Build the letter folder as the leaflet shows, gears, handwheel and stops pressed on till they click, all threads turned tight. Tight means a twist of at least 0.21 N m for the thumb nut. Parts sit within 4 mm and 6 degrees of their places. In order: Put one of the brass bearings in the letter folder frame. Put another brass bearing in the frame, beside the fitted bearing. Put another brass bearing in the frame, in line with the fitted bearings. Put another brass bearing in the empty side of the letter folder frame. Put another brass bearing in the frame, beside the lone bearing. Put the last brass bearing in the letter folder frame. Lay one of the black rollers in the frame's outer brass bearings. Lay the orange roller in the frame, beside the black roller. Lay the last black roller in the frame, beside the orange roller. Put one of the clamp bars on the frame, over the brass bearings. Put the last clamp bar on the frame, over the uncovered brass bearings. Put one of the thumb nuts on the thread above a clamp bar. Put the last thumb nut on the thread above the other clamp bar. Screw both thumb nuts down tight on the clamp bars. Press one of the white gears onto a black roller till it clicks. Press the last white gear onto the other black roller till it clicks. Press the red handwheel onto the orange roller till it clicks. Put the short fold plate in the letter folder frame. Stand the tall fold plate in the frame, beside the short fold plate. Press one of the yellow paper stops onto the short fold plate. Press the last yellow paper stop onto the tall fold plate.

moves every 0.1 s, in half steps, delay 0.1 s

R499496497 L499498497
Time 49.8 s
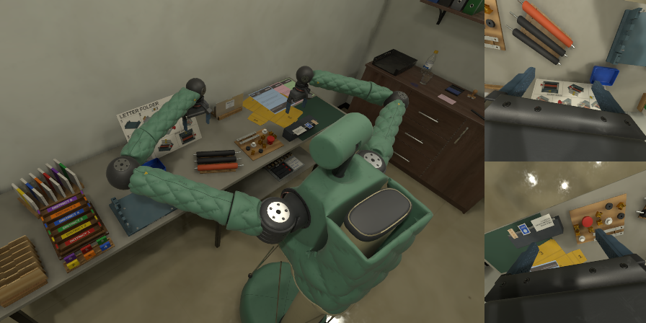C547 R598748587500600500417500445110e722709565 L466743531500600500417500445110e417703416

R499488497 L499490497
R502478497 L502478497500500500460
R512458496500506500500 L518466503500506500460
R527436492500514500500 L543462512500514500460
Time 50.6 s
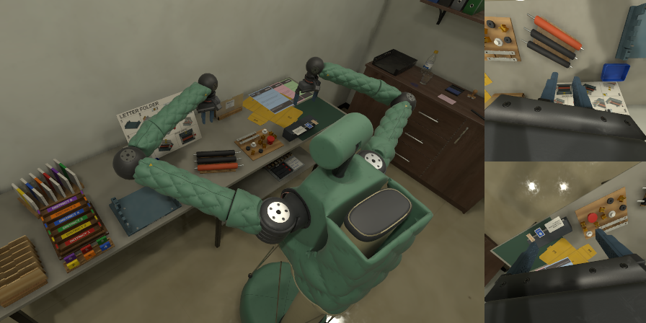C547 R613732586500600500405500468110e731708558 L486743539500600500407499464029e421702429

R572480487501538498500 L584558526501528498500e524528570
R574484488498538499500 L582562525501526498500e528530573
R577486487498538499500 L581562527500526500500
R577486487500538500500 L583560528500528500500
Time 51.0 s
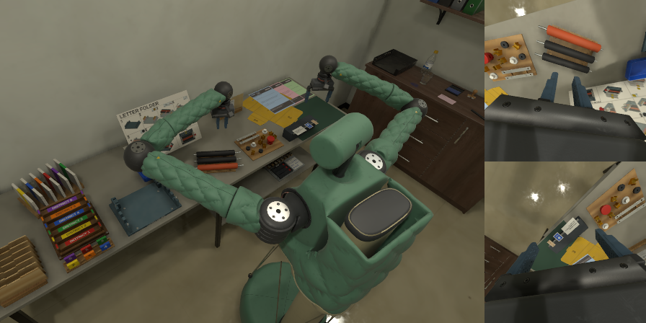C547 R627729584500600499400500491110e743710549 L501754544500600500402500480029e426707442

R577490487500538500500 L583562528500528500500
R576494489500538500500 L581560527501526498500
R576500489501538498500 L584562526501526498500
R574510488499538497500 L584562526503526499500
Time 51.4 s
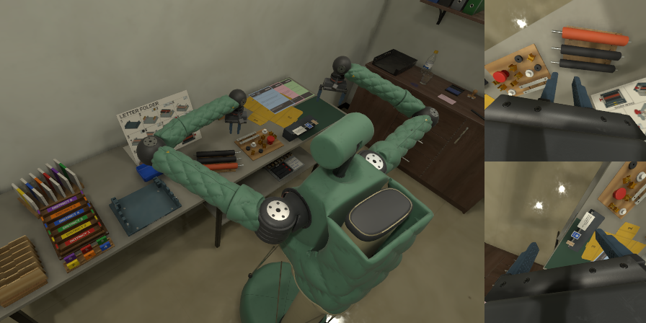C547 R643729583500600500402500518110e754714537 L518767550500600499400500499029e434714456

R567530488498534499500 L584566526502526501500
R556548490500528500500e521512473 L577566526500526500500e550536568
R539552493500518500500 L575574525500524500500e551542564
R518540495502508501500e514510480 L566578524501522498500e548546557
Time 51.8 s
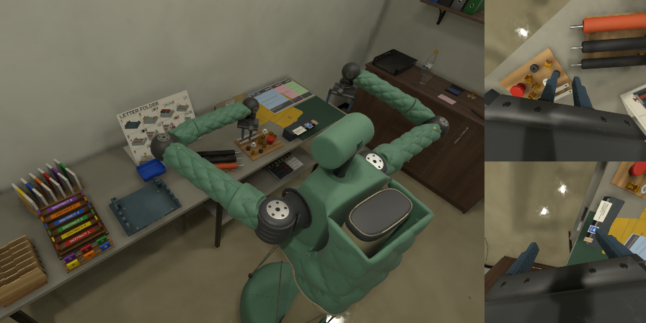C547 R655738581501600499407501538110e762717526 L535782556500600500402500518029e443721469

R503522495 L555582516501518498500
L539584510501512498500
L523564506502508501500
L512546501
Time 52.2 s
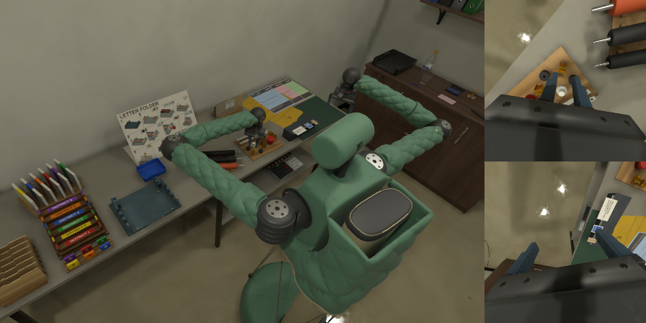C547 R655741581500600499408500539110e763718524 L544799559500600500404500527029e449730476

L503522499
hold
L499498497
hold
hold
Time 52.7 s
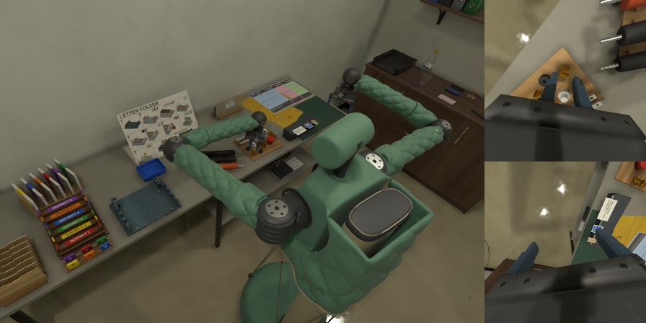C547 R655741581500600500408500538110e763718524 L545802560500600500404500528029e450732477

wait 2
R498494496 L499494494
L497494493
R499494494
hold
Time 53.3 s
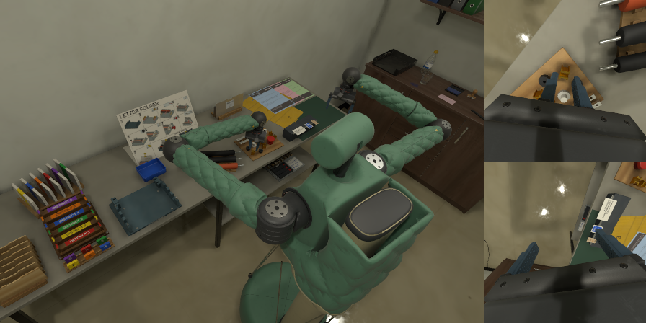C547 R655740581500600500408500538110e763718524 L544802559500600500404500528029e450732476

hold
L501504498
L503512499499500497500
L503524499
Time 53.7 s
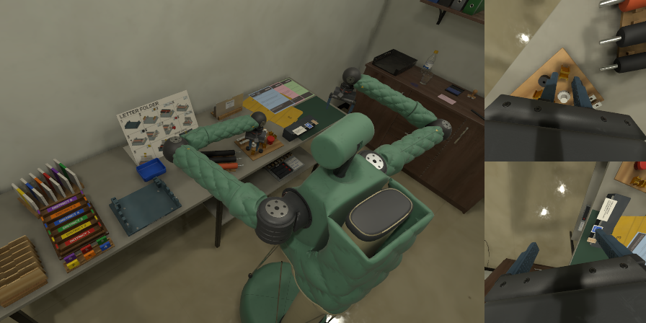C547 R655740581500600500408500538110e763718524 L545803559500600500404500528029e450733476

L503532499
L501530498
L499520497
L499506497
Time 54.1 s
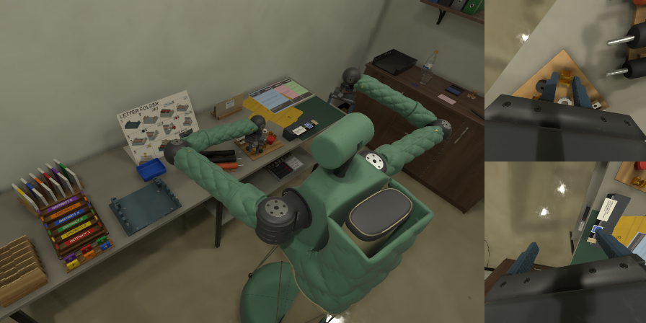C547 R655740581500600500408500538110e763718524 L545809559501600500404501528029e450736476

hold
hold
L499498497500498500471
hold
hold
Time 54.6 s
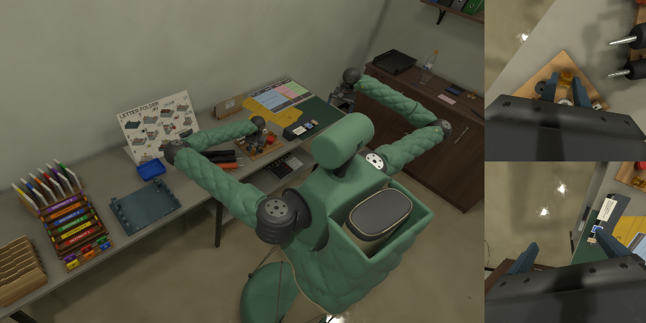C547 R655740581500600500408500538110e763718524 L545810559501600500404501527029e451737476

hold
hold
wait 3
L499482497
L498464496
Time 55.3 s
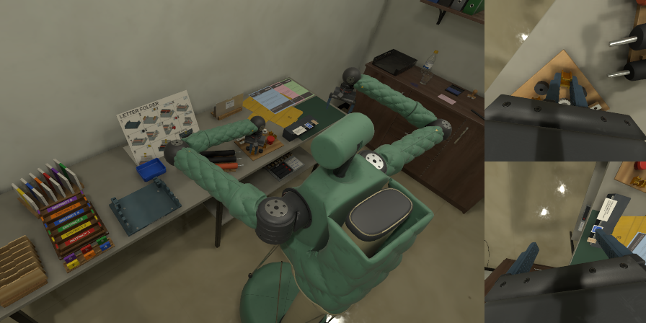C547 R655740581500600500408500538110e763718524 L545809559501600500404501527018e450736476

L486438485500490500500
L470422470500476500500
L441424447500454500500
L419438427500436500500
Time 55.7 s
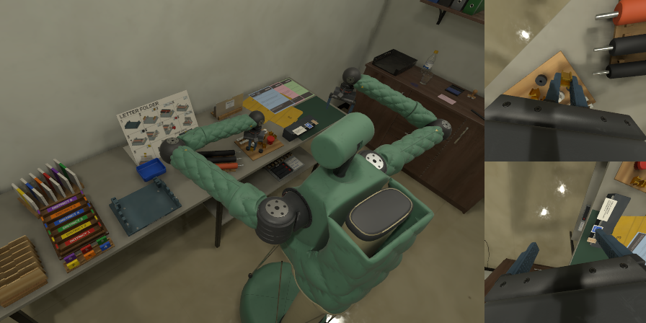C547 R655741581500600500408500538110e763718524 L539795554501600500401501510018e444729470

L404462414500426500500
L403480411498424499500
L403488411497422501500
L405490412497424501500e445496394
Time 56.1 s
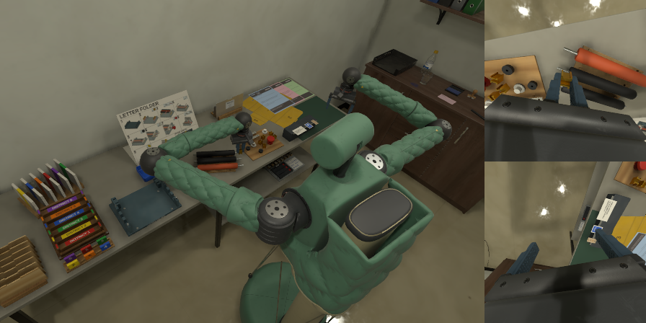C547 R655740580500600500408500538110e763718524 L519790537501600500409501458018e429728448

L403490411499422502500e446492385
L403488411500422500500e454492383
L403488411500424500500
L404488414498424499500
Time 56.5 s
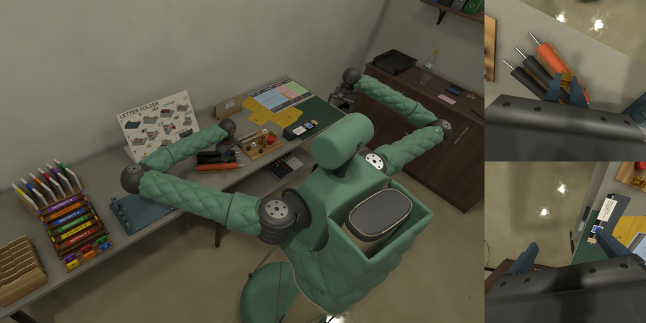C547 R655740581500600500408500538110e763718524 L496788516501600501451501413018e418726422

L402490413497422501500
L407490414497424501500
L403490411500422500500e484492368
L405490412500424500500e493490373
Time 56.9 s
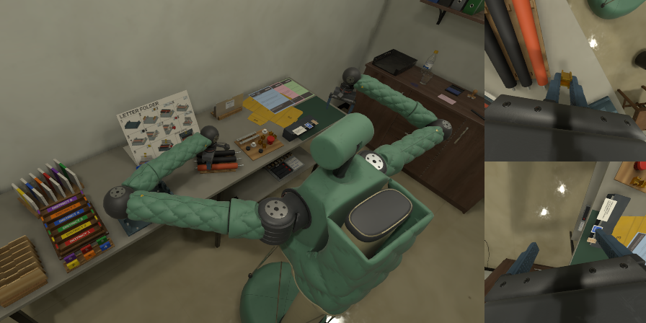C547 R655740581500600500408500538110e763718524 L479787501501600500498500400018e413725393

L402488413499424502500e499492375
L404488414499424502500e505494380
L404490414500424500500e513494380
Re492498512 L402490410500422500500e518492379
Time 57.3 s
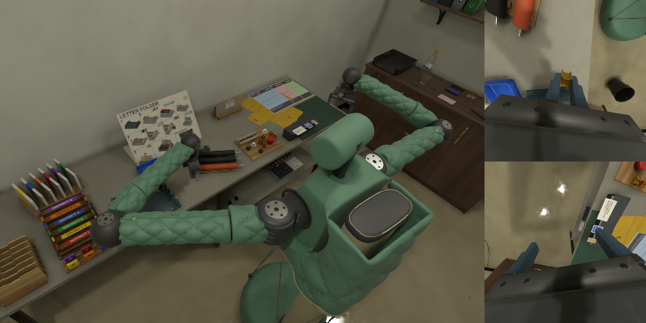C547 R655740581500600499408500538110e763718524 L457785481501600500556500417018e414723365

L403490411500422500500e522488387
L405490412500422500500
L404486414497424501500
L405490412497424501500
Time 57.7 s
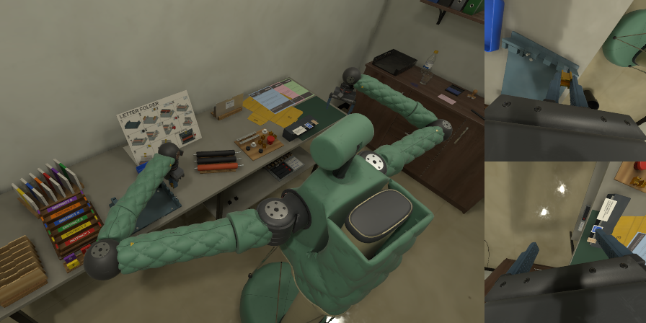C547 R655740580500600500408500538110e763718524 L439783466501600500589499454018e420721341

L404490414499424502500
L404490414500424500500
L407490414500424500500
L405492412499424502500
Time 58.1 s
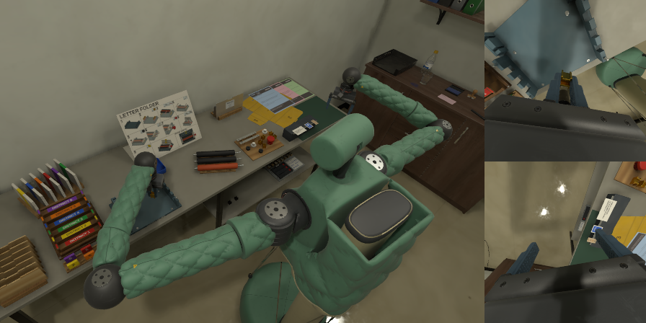C547 R655740580500600500408500538110e763718524 L419781448501600500600499507018e428720322

L404500414499424502500
L409514418500426500500
L426540432500440500500
L446558451499458502500
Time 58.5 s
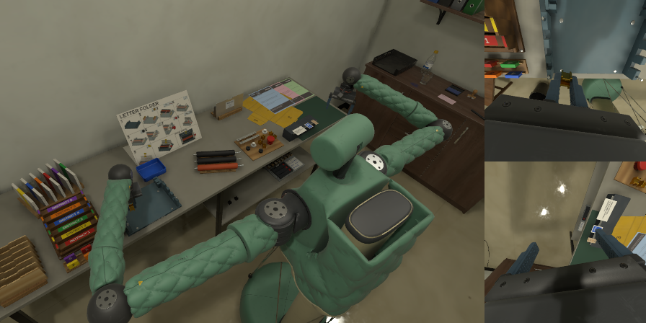C547 R655740580500600500408500538110e763718524 L400785431501600501583499555018e434718310

L472556473499476502500
L490538490
L501518498
L503502499
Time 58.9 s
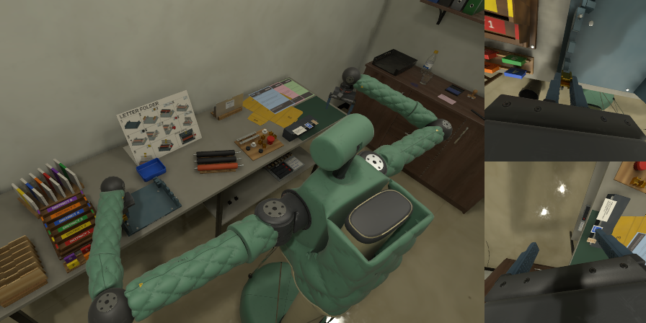C547 R655740581500600500408500538110e763718524 L396794428501600500577499564018e435718309

hold
hold
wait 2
L503498499
L504498501
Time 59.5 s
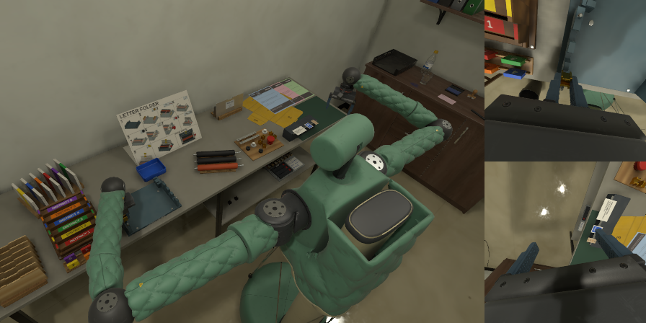C547 R655740580500600500408500538110e763718524 L396794428501600500577499564018e435718309

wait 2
L503496499
hold
L501498498
L499502497499500502500
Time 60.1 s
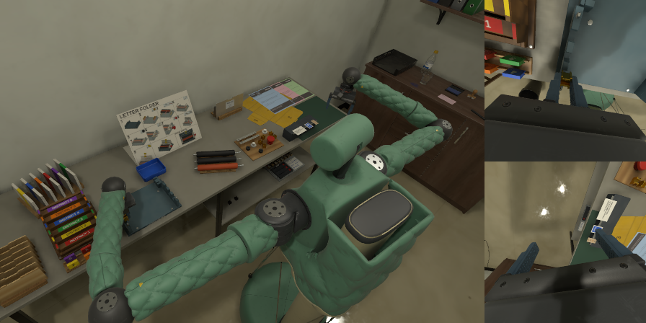C547 R655740580500600500408500538110e763718524 L397795428501600500577499564018e435718309

L499510494
L501518496
L501524496
L501526498
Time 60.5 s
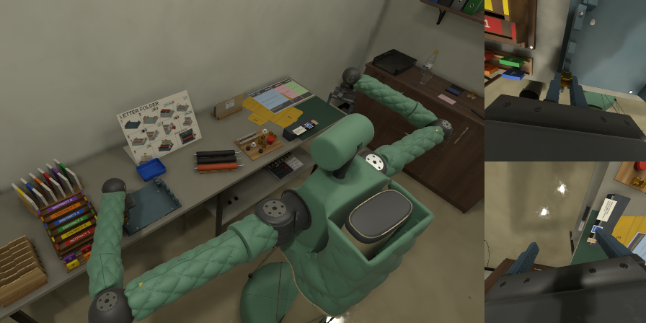C547 R655740580500600500408500538110e763718524 L396798428500600500577500564018e435719310

L503524499
L502518501
L503510499
L503502499
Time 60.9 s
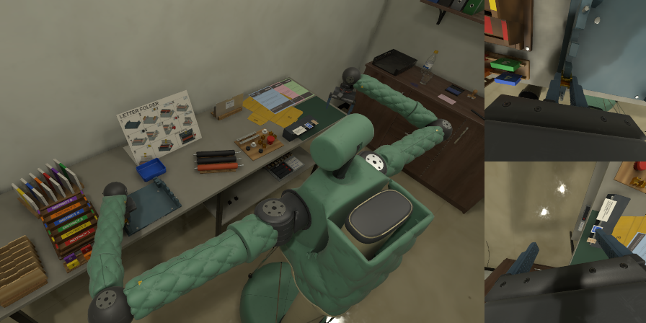C547 R655740580500600500408500538110e763718524 L396803428500600500577500564018e434719311

hold
hold
L501496498500498500511
hold
L503496499500500500500
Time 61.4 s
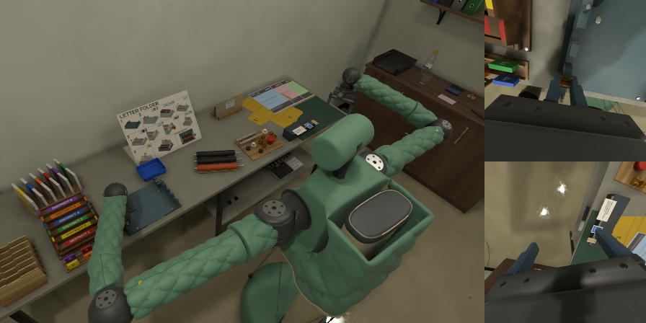C547 R655740580500600500408500538110e763718524 L396803428500600500576500564018e434719311

hold
R501498498 L501492498
L501480498
L503458502500502500500
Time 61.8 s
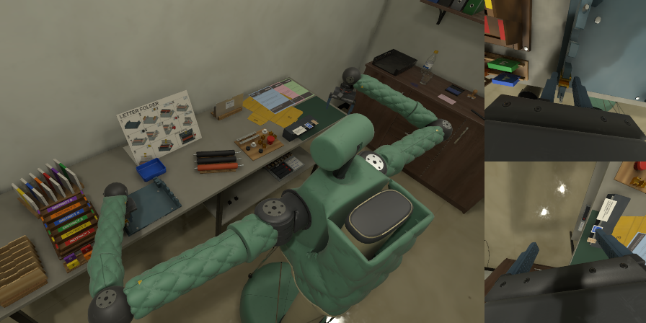C547 R655740580500600500408500538110e763718524 L397802428500600500577500564029e434719310

L510432507500506500500
L528418522500518500500
L560422551500536500500
L584444575500554500500
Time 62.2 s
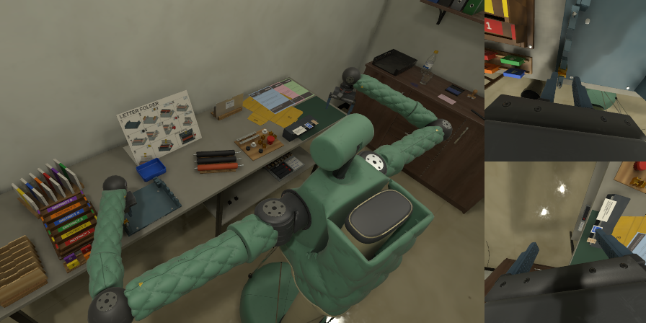C547 R655740580500600500408500538110e763718524 L400789431500600500582500557029e433718312

L598470587500562500500
Re497500505 L603490590500566500500e458510578
L607498591500568500500e453508589
L609498592501570498500e453508599
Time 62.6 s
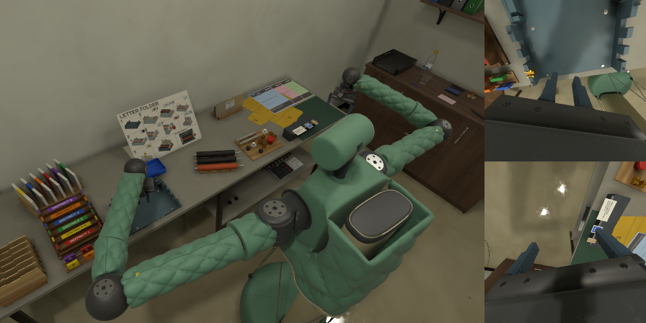C547 R655740581500600499408500538110e763718525 L420784449499600499599501516029e426720326

L607500591499568497500e455512607
L606498593501568498500e458512617
L606498590500566500500e461506624
Re495494507 L604500589500566500500
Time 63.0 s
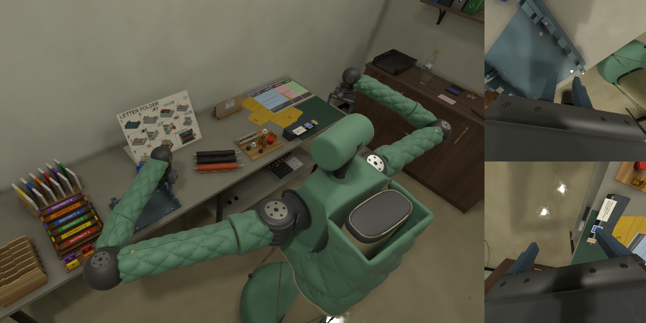C547 R655740581500600500408500538110e763719525 L445784471499600499593500462029e417722348

L606500593501568498500
L603498590501566498500
L602502588501566498500
L604500592501568498500
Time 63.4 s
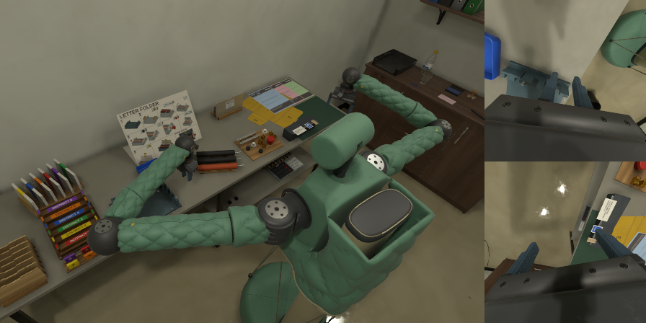C547 R655741581500600499408500538110e763719524 L467785490500600499564500423029e413723376

L603500590501566498500
L606500590500568500500e512510659
L604500589500568500500e518502653
Re493496510 L603500590501568498500e526502652
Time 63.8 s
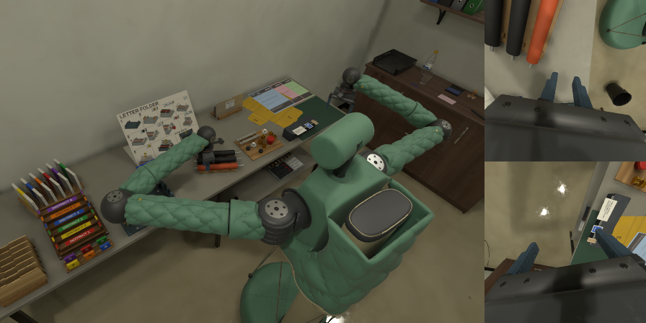C547 R655740581500600499408500538110e763719524 L486785507499600499526499404029e415724408

L601498589501566498500
L602496588501566498500
L606500590501568498500
L606500590501568498500e562506640
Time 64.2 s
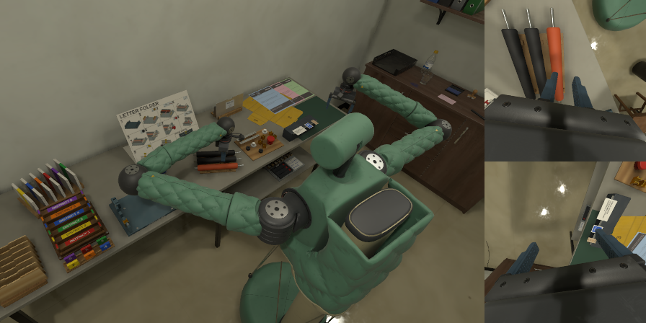C547 R655741581500600500408500538110e763719524 L507785526500600499478499402029e423726437

L603500590501566498500e569502635
L602498588503566499500e573502626
L606500590503568499500e582504624
Re493498510 L603498590501568498500
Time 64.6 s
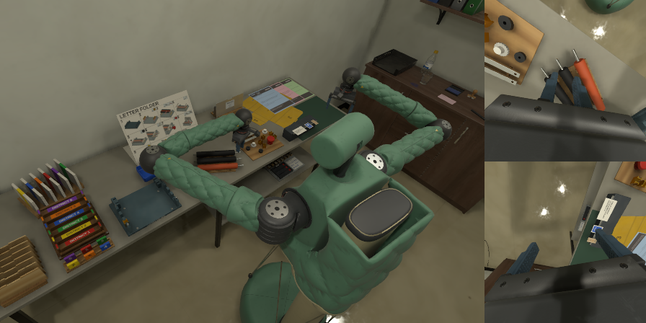C547 R655740581500600499408500538110e763718524 L531786548500600499431499427029e438725463

L603500590500568500500
L601508589500566500500
L601516587503564499500
L587538575503558499500
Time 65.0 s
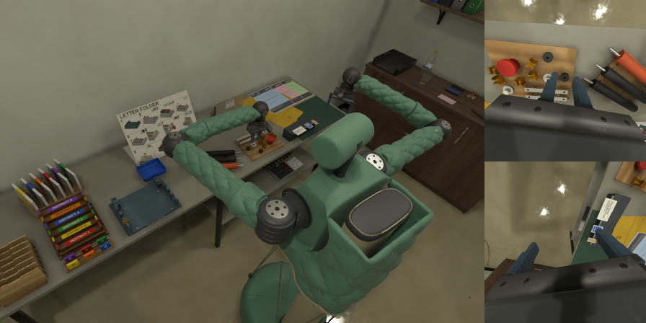C547 R655740581500600500408500538110e763719524 L550787564500600498408499462029e457726484

L561558552501542498500
L533562530501524498500
L513550514503512499500
L503528502
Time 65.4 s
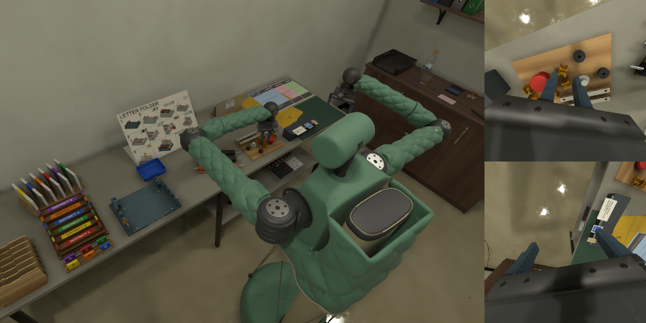C547 R655741581500600500408500538110e763719525 L562799575500600499401500488029e467732492

L499510497
L499500497
hold
hold
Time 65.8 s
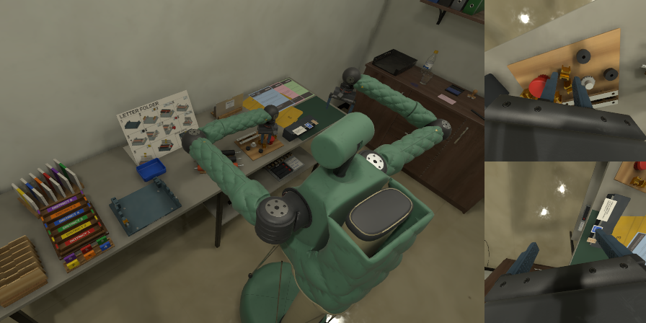C547 R655740581500600500408500538110e763719524 L562802575500600500401500489029e468733492

hold
hold
L496496495
hold
hold
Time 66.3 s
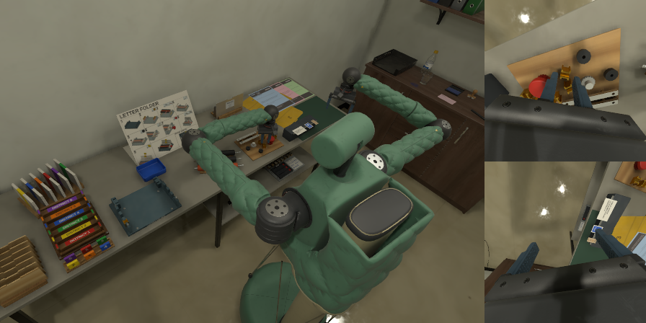C547 R655740581500600500408500538110e763719525 L562802575500600500401500489029e467733492

hold
L501504498
L503512499500498500500
L503524499
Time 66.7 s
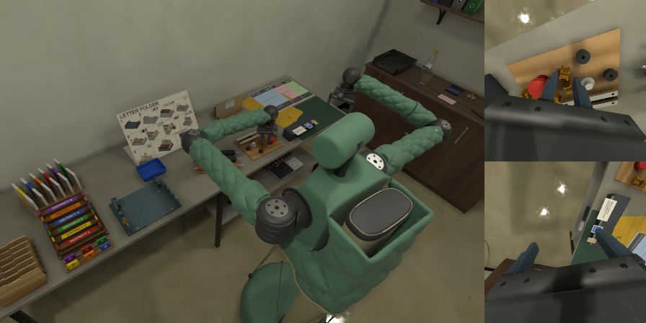C547 R655740581500600500408500538110e763719525 L562803575500600500401500488029e468734492

L501532498501498498500
L499530497
L497520498
L498508499
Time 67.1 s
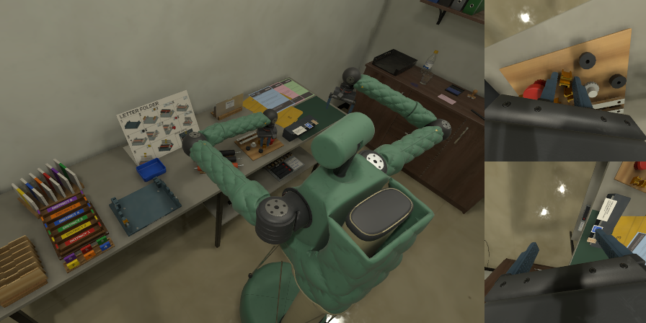C547 R655740581500600500408500538110e763719525 L562809575501600500401501487029e468738491

hold
hold
L499496497500500500471
hold
hold
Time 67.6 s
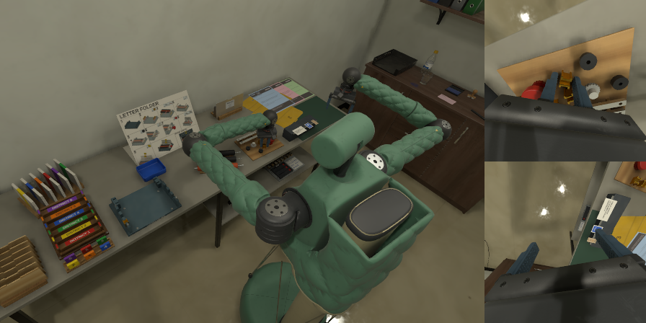C547 R655740581500600500408500538110e763719525 L562810575500600500401500487018e468738491

hold
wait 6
L501496498
hold
hold
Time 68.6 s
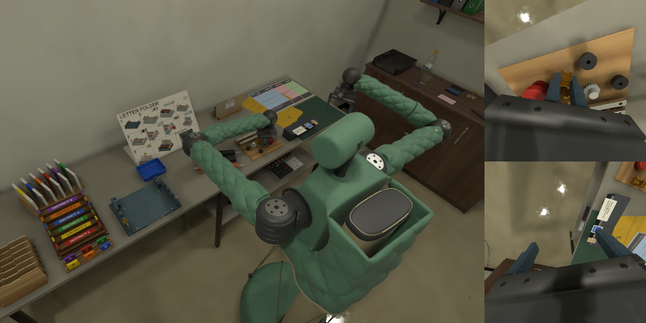C547 R655740581500600500408500538110e763719525 L563810575500600500401500487018e468738492

hold
L499482497
L497466493500498500500
L486438485500490500500
L467422470500480500500
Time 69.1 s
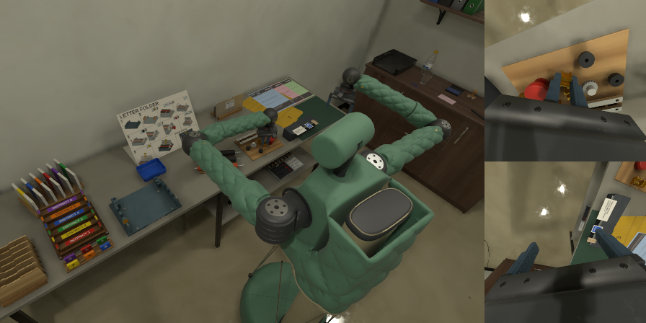C547 R655741581500600500408500538110e763719525 L561804574500600500401500485018e466735491

L437422447500462500500
L410440423500446500500
L391462408500434500500
L385478403497430501500
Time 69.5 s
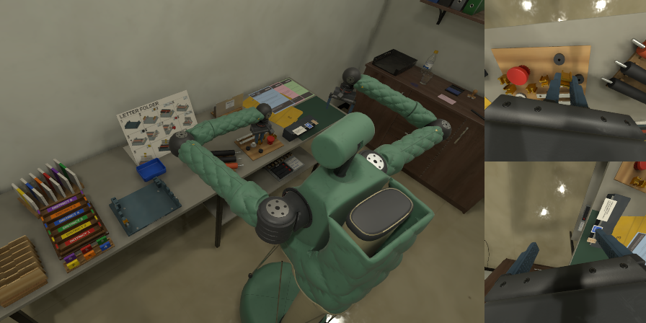C547 R655740580500600500408500538110e763719525 L542791558500600501416501446018e449729476

L388488406497430501500e415498398
L386490404497428501500e418496390
L386490404500428500500e424496384
L386490404500430500500
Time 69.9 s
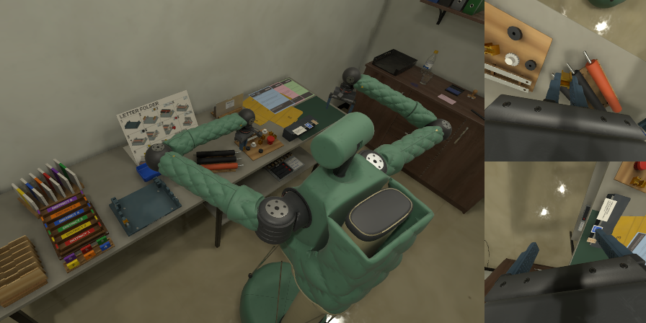C547 R655741581500600499408500539110e763719524 L522789542500600500447500415018e431727452

L386488404498430499500
L386490404497430501500
L385490403499428502500
L386488404499428502500e457494361
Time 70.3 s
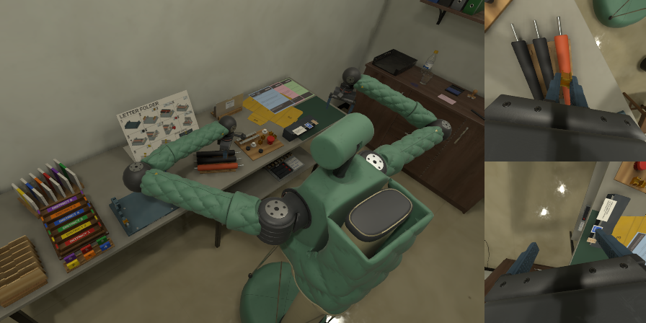C547 R655740581500600500408500538110e763719524 L495787520500600500502500400018e419727424

L386488404500430500500e467490361
L389490407500432500500e476492362
L385490403500430500500e484492358
L388488406500430500500e492492361
